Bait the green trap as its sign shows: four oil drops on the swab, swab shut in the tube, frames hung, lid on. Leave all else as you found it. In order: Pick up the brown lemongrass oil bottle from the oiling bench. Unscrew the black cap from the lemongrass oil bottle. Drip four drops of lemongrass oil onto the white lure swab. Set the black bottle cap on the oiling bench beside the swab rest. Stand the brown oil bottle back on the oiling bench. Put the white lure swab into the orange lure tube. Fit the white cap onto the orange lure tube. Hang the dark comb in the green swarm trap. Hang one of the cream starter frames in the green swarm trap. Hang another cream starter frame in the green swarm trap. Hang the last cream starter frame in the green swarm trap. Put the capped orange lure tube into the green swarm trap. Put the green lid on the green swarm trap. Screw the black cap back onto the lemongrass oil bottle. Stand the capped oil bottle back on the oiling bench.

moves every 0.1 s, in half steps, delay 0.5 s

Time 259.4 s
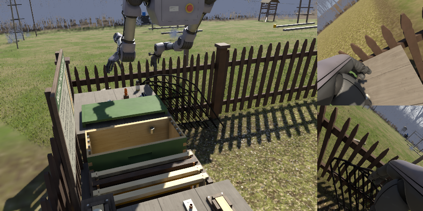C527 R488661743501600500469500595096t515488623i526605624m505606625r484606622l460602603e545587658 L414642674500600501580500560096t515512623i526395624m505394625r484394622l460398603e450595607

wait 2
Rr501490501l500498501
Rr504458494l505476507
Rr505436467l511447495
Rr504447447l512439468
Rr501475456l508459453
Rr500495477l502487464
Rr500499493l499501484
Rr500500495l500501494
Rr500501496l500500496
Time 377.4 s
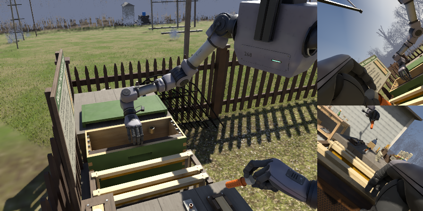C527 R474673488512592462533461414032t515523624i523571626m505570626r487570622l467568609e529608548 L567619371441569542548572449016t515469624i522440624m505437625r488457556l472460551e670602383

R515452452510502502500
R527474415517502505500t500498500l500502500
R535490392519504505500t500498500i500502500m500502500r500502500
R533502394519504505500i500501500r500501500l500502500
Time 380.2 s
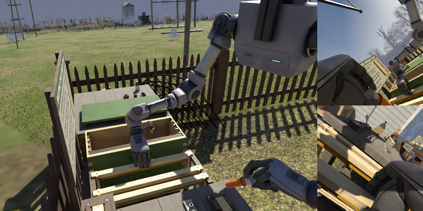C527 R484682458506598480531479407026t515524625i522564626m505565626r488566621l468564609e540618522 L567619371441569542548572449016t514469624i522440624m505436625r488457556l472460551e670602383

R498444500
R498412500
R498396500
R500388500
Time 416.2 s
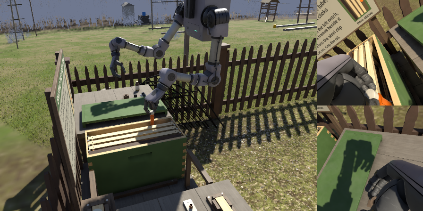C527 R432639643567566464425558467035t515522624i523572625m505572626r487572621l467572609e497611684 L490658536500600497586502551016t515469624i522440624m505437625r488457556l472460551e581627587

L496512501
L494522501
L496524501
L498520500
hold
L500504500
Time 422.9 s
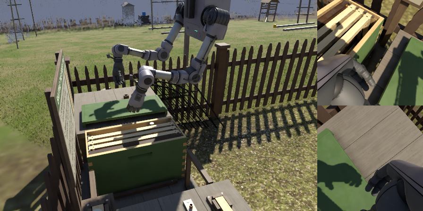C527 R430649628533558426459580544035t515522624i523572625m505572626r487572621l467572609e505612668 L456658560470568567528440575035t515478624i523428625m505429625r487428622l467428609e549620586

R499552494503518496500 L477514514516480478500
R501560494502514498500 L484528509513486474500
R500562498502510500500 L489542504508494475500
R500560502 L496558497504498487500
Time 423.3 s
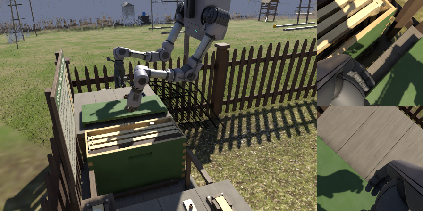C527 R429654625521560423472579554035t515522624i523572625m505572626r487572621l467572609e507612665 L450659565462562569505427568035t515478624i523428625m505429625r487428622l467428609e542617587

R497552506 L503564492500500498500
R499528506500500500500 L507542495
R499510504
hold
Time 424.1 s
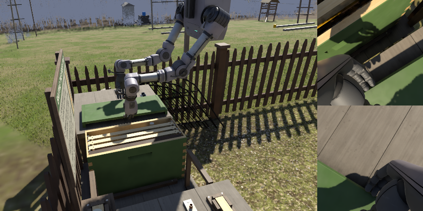C527 R428674625512561422481579559035t515522624i523572625m505572626r487572621l467572609e507612666 L446674567465561571481421558035t515478624i523428625m505429625r487428622l467428609e532611583

R500542500 L501542504
R506538501500500498500 L500530502498500500500
R510530500l499504500 L501520506
R513526498t500502500i500499500m500498500r500499500l500499500 L500510510t500499500i500502500m500502500r500502500l500502500
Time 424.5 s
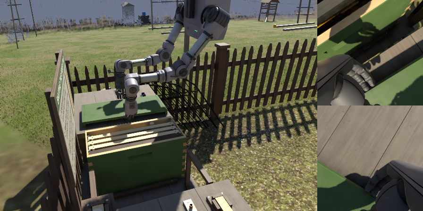C527 R428675625512561422481579559035t515522624i523572625m505572626r487572621l467572609e507612666 L446675567465561571481421558035t515478624i523428625m505429625r487428622l467428609e532611583

R515522497t500505500i500496500m500495500r500496500 L502506513t500496500i500505500m500505500r500505500l501505500
R515520495m500495500 L502504511
Rt500505500i500496500m500494500r500496500 Lt500496500i500505500m500504500r500505500l501505500
R516518493t500504500i500496500r500496500 Lt500497500i500504500r500504500
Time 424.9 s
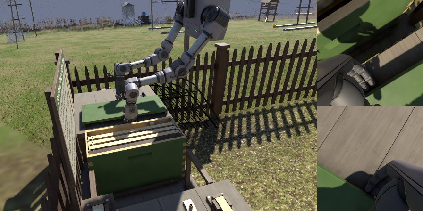C527 R427681624512562423482578560035t515522624i523572625m505572626r487572621l468566610e504610665 L446683567464561571482421559035t515478624i523428625m505429625r487428622l467428609e530609582

Rt501500500i500501500m500499500r500496500l500502500 Lt500501500i500501500m500499500l501503500
Rt501506499i500498500m500498499r500496500l500501500 Lt500494499i500503499m500501500r500505500l500501500
Rt501505498i500499499
Rt500507498i500496499m500497499r500496500l500501500 Lt501492498i500504499m500503499r500505500l500501500
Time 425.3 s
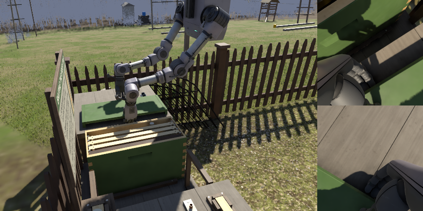C527 R427681624513564424482577562027t515526624i522568625m505568626r487568621l469562609e503609664 L445684570464561571482421559027t515475624i522433625m505434625r487432622l468432609e530609583

R514510490t500504499m500497499r500499500l500501500 L506494499t501492498i500504499
R514502490l500501500 L507486497t501491498i500505499m500502499
R514488490r500499500 L504474499i499506498m500503499r500505498l500502500
R509470494 L498458500t500493498i499508498l500503499
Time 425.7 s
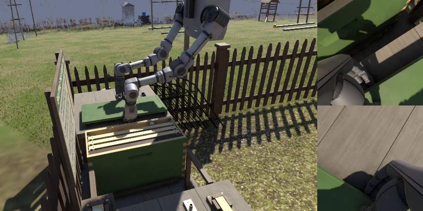C527 R427682624514564425482577562021t516530624i522567625m505566626r488564621l469561609e503609664 L445684570464561571482421559023t515473624i522436625m505435625r488437622l468434609e530609583

R505450497t500501500i500499500m500496499 L498444502t500492498i499509498m500504499
R496430497t500502500i500498500r500495498 L495434503t500491498i499509498m500504499
R493424495t500503499i500497499m500494498 L491426503t501490498i499510497m500505499
R497430493t500504499i500496499m500493498 L494430501t500489497i499512496l500501500
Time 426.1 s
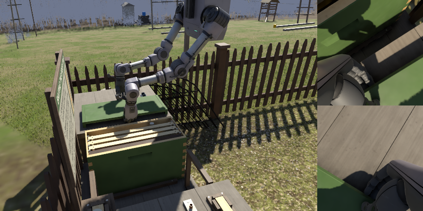C527 R428681623513563424481577560014t516536623i522564624m505566625r488564622l469561609e505611665 L446682569465561571481421559018t515469623i522436625m505436625r488437623l468433610e532611584

R499444494t499492502i500500501m500495499r500498499l499504500 L496446501i499511497m500506498
R499458494 L496460501t500494498i499509498m500503499r500503499
R497474495m500494498r500497498 L495476503t499497499i499507498r500502499l500499500
Rm500492497 Lt499499500i500506499m500502500
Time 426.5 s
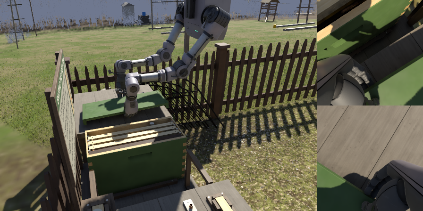C527 R429669623512562422482578560014t516537623i522564625m505568626r488566623l469561609e508612664 L446668569464561570481422559016t516467623i522436626m505437625r488439622l468435609e533612586

Rt500499500m500490496r500495498 Lt499501501i500505499m500501500
Ri500498500m500489496 Lt499502501i500504499r500502499
Rm500488495r500495499 Li500504499r500502499l500499500
R497492495497500504500r500495499 L496496501499500504500t500502500i500503499m500501499
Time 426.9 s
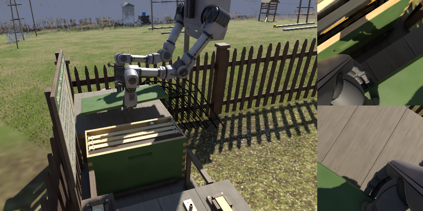C527 R429661623512562422482578559021t515531624i522565626m505569628r487567623l468565609e509612663 L446661569464561570481421559016t516467623i522436626m505438625r488439622l468434609e533612586

R497492495497500508500m500487494r500495499 L496496501499500508500r500501499
R499494496496500510500 L497498504498500510500
R497494495496500510500m500487494 L495498503498500510500r500501500
R497494495m500488494 Lt500499500i500502499m500500499r500499500l501504500
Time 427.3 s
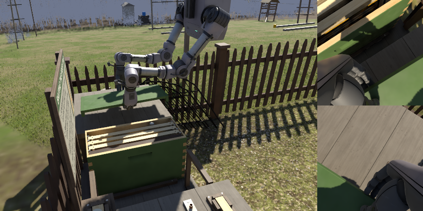C527 R429661623512562422482578559022t515530624i522564626m505569627r488566621l468565609e509612663 L446660569464561570481421559018t515470624i522435626m505437626r488438622l468433609e533612586

Rm500488494 L496494501m500499500
Ri500500499m500488494r500498500 L496494501m500500501l501506500
Lm500501500l501507500
Li500503500r500501499l502508500 B500501500
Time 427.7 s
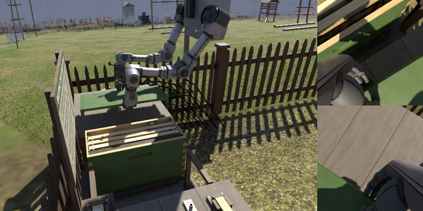C527 R429661623510561421478578558020t515530624i522563626m505566626r488563621l468565609e512614664 L446661569461560570486421560021t515471624i522435626m505436625r488436622l467431609e536613588

Ri500501500m500488494r500499501 Ll502509499 B500506500
R497492495498502502500r500500501 Ll502509499 B500514500
Li500504499 B500525500
Rr500501501 Li500504499 B500536500
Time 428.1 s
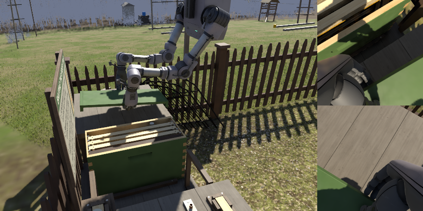C527 R429661623509561421476578558019t515530624i522563625m505565625r488562621l468565609e512614664 L446661569460560570487421560021t515470624i522434625m505435626r488435622l467430610e536614588

Li500505499l501507499 B501544500
Rm500487494r500501501 B501551500
Rr500501500 B500559500
Ll501504499 B500565500
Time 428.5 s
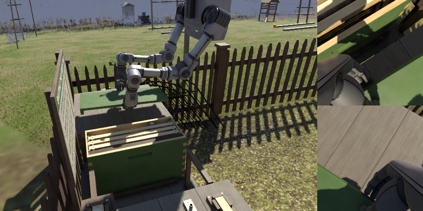C527 R430661620509561421476578558020t515530624i522564625m505565625r488562621l468565609e514614658 L447661566460560570487421560020t515470624i522434626m505436625r488436621l468434610e538614582

Lt501499501i499506498 B501566500
Ll500502499 B501568500
Li499507498l500501499 B500568500
Lt500499500l500501499 B500565500
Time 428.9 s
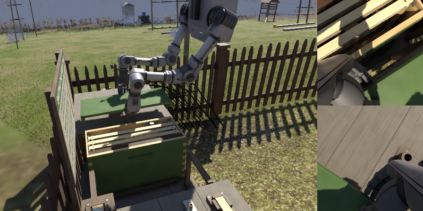C527 R437660598508561421476578558019t515530624i522564625m505564625r488564622l468565609e521614638 L454661544460559570487421560020t515471624i522434626m505436625r488436621l469438609e545614562

B501562499
R496498499500500500500 L496498499500500500500t500499499l500501500 B500489500
L496498501i499507498
Rm500490495 Lt500499499
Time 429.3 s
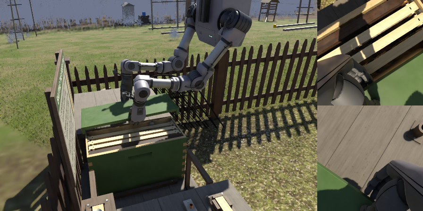C527 R446661573508561421476578558019t515530624i522564625m505563625r488564622l468565609e530614610 L462660519460560570487421560020t515471625i522435626m505436625r488436621l469437609e554614534

R496500513m500506503 Li500503499
Rm500510505 Li500498501l500499500
Rm500510505 Lt500495499i500495501l500498500
Lt500495499
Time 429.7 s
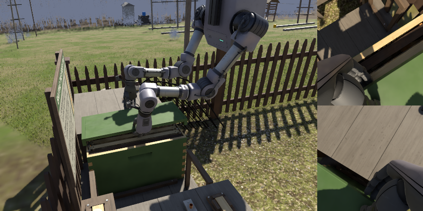C527 R452661554509559419477580555016t515530624i522564625m505557622r488564622l468565609e532613604 L469660500460561568486423562020t515471625i522435626m505436625r488436621l468436609e556614527

hold
Rm500501500 Lt500499500
Lt500501500
hold
